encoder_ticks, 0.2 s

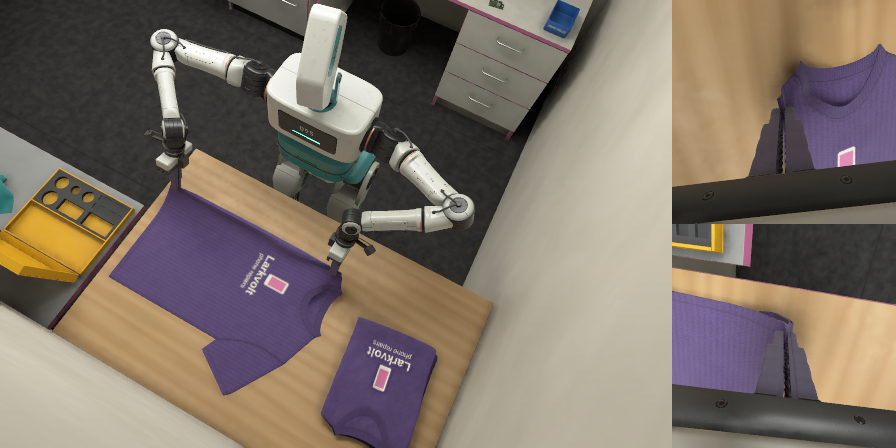R joints 114 84 -119 127 -102 73 -45, 406 -361 867, 28 0 -96, -96 0 -28, 3. L joints 118 63 -125 133 -103 69 -20, 402 257 868, 27 0 -96, 96 0 27, 5. Torso joints 310. Base. Camera 941 413 2456, -39 -13 -91, -47 88 8
3343,3002,694,3491,882,2874,1530,3,3387,2769,625,3556,873,2828,1821,5,310,0,0,2048

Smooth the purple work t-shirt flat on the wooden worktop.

3329,3032,681,3523,851,2865,1540,0,3338,2793,648,3589,829,2842,1844,7,310,0,0,2048
